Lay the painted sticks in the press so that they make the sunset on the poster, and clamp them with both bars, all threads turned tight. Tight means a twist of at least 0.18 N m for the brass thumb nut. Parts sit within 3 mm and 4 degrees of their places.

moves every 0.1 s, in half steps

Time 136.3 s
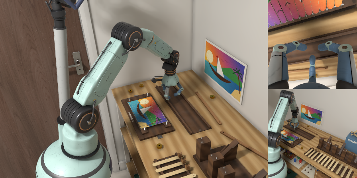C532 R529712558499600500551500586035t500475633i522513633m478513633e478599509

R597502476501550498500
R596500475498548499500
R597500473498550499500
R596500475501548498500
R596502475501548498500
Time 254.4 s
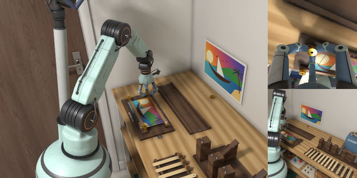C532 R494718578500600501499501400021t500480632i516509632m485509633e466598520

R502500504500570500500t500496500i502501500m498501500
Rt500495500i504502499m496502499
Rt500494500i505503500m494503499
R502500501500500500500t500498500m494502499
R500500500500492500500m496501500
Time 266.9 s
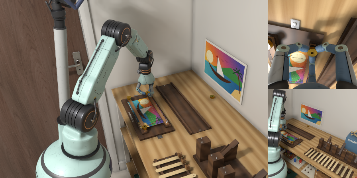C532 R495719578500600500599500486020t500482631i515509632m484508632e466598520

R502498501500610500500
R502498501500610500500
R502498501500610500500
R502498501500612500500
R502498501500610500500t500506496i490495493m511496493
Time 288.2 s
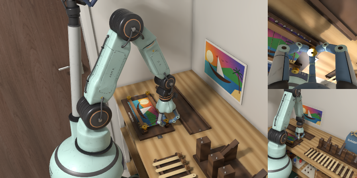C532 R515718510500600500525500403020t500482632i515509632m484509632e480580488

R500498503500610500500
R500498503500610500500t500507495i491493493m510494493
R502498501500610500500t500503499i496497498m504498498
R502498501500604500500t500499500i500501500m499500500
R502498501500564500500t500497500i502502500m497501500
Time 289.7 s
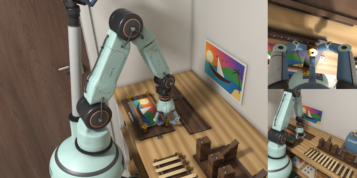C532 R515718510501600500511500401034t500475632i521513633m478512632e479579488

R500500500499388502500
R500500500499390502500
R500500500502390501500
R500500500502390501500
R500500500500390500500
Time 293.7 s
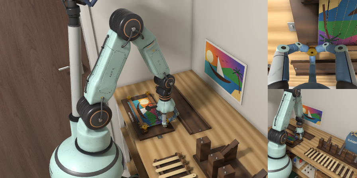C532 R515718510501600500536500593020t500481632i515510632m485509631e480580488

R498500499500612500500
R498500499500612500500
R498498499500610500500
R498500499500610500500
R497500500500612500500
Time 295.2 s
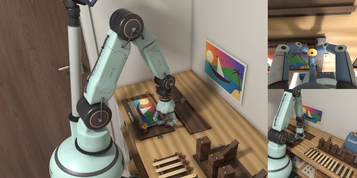C532 R515719510500600500463500407020t500481632i515510632m485509632e480580488

R500500503500604500500t500499500i501500500m499500500
R502500501500564500500t500497500i502501500m497501500
R502500501500524500500t500495500i503502499m496502500
hold
Rt500498500i502502500
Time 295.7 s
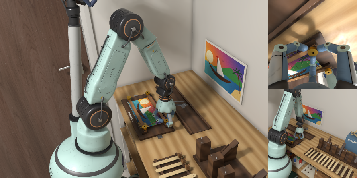C532 R515719510500600500430501429029t500476632i519512632m481512632e480580488

R500500500500492500500i502501500m498501500
R500500500500454500500t500499500
R500500500500412500500i502500500m498500500
R500500500500392500500t500499501
R500500500500388500500m499500501
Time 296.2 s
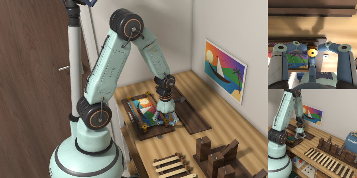C532 R515719510500600500488500401033t500475632i521513632m479512632e480580488

R500500500500390500500
R500500500500390500500
R500500500500390500500
R498500499500388500500
R498500499500388500500
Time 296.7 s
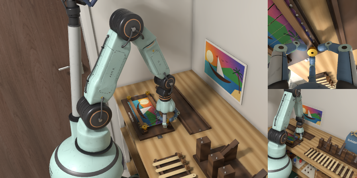C532 R515719510501600500580500440034t500475633i521513632m479512633e480580488

R500500500500388500500
R502500501500390500500
R500500500500390500500
R500500500500390500500
R500500500500390500500
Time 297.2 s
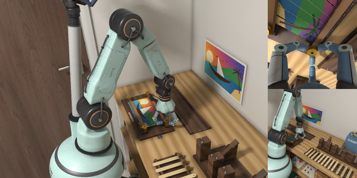C532 R515719510501600500592499539034t500475633i521513632m479512633e480580488

R500500500500388500500
R500500500500390500500
R500500500500390500500
R500500500500390500500
R500500500500392500500
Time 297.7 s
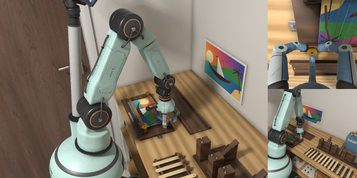C532 R515719510501600501512499599034t500475633i521513632m479512633e480580488

R500500500500390500500
R500500500498388499500
R500500500498388499500
R500500500500390500500
R500500500500392500500
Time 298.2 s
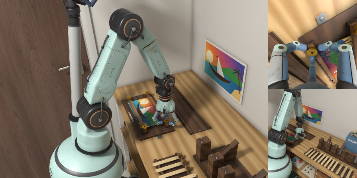C532 R515719510501600500420500561034t500475633i521513632m479512633e480580488

R500500500500388500500
R500500500500388500500t500505500i496498500m505497500
R500500500500390500500
R500500500500398500500t500505500i496498500
R500500500500436500500t500504500i496497500m505497499
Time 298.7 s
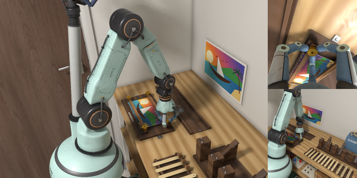C532 R515719510500600500405500468025t500480633i518511632m483510633e480580488

R500500500500476500500t500498500i496497500m505497500
Rt500500499i498499499m503499498
Rt500505496i493496495m508496494
R500500500500508500500t500510494i488493491m513494490
R500500500500548500500t500510494i487492490m514493489
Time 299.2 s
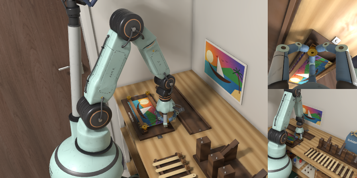C532 R515719510500600500405500470021t500481631i516509632m485508632e480580488

R500500500500588500500m514493491
R500498500500606500500i487493491m513493491
R500498500500610500500
R500498500500612500500
R500498500500612500500
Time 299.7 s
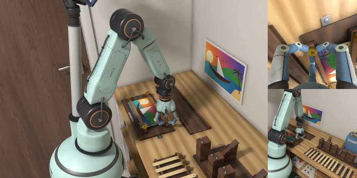C532 R515719510501600500423500564020t500481631i516509631m485508632e480580488

R498498499500612500500
R498498499500612500500
R498498499500610500500
R499498502500610500500
R499498502500612500500
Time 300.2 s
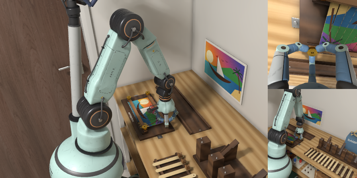C532 R515719510501600500518500598020t500481631i516509631m485508632e480580488

R499498502500610500500i487495491
R499498502500610500500
R499498502500612500500
R499498502500612500500
R499498502500612500500
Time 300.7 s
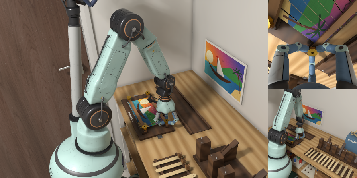C532 R515719510500600500594500533020t500481631i515510631m485507632e480580489

R499498502500610500500
R500498503500610500500
R500498503500612500500
R500498503501610498500
R502498501501610498500
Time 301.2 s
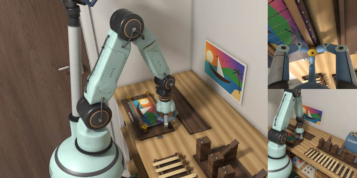C532 R515719510500600500576500435020t500482631i515510631m484507632e480580488

R502498501500610500500i488493492m514495491
R502498501500612500500
R502498501500612500500
R502498501500610500500
R502500501500610500500t500506497i490495494m511496494
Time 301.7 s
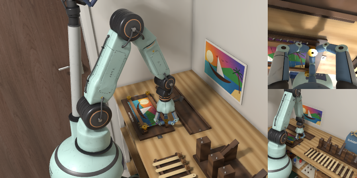C532 R515719510500600501482501402020t500482631i516510631m485508632e480580488

R502500501500610500500t500502499i496498498m504498498
R500498500500602500500t500499500i501500500m499500500
R500500500500566500500t500497500i502501500m497501500
R500500500t500495500i503502500m496502500
R500500500499504502500
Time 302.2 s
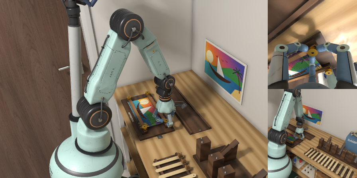C532 R515719510501600501429501429026t500479632i518511632m482510632e480580488

Rt500498500
Ri501501500m498501500
R500500500500492500500t500499501i501501500m498501500
R500500500500454500500i501500500
R500500500501412498500m499501500
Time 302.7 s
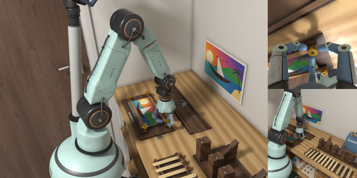C532 R515719510500600500448500415032t500476632i520512632m479512633e480580489

R500498500501392498500i501500500
R500498500500388500500
R500500500500390500500
R500500500500390500500
R500500500500390500500
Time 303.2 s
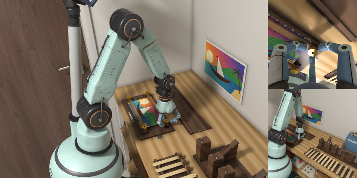C532 R515719510500600500548500412033t500475633i521512632m479512633e480580488

R500500500500390500500
R500500500500388500500
R500500500500390500500
R500500500500390500500
R500500500500390500500
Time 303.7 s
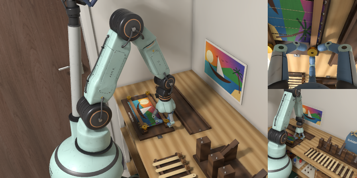C532 R515719510501600500600499497033t500475633i521512632m479512633e480580488

R500500500500388500500
R500500500500388500500
R500500500500390500500
R500500500500388500500
R500500500500388500500
